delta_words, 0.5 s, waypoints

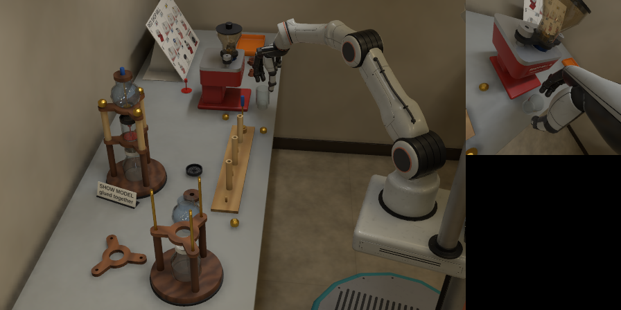R 125 1116 2021, 1 100 -2, -41 2 91, 70, tips 21 21 177, 34 112 178, 9 112 178, -14 57 93, -30 55 84. Base. Camera 1244, 0 59 81, 100 1 0

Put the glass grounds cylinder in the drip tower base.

R left 5 down 11 away 14 tipaway 1 close 1t500500500i500500500m500498500r500500501l500500500 B500500500
